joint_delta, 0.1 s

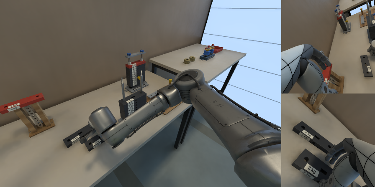R joints 84 26 -97 114 36 -69 90, 549 116 37, 4 -8 -100, 86 51 0, 50, tips 13 20 134, 25 86 135, 7 85 135, -11 43 70. L joints 109 106 -85 120 109 -64 13, 534 417 372, 0 0 -100, -91 42 0, 62, tips 12 -12 134, 25 -90 136, 7 -89 135, -11 -44 71. Torso joints 617. Base. Head -11 36. Camera 141 -14 571, 79 -15 -59, -19 -98 0

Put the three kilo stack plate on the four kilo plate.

R483493483488471509510508t500494500i500502500m500503500r500500502 L499501499501499501500500t500500500i500500500m500500500r500500500 T501 B500500500
